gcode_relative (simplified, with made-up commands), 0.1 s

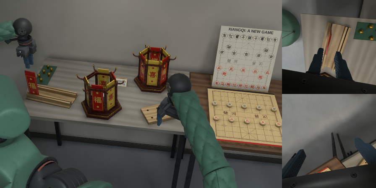R 498 -433 300, 0 -1 -100, 0 100 -1, 110. L 580 418 228, 0 -1 -100, 96 27 -1, 26. Base. Camera -432 -790 1256, 68 37 -63, 51 -86 4

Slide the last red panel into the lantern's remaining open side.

T2 G91 G1 X-0.5 Y1.0 Z-7.8 A0.0 B-0.4 C-0.4 S25.8
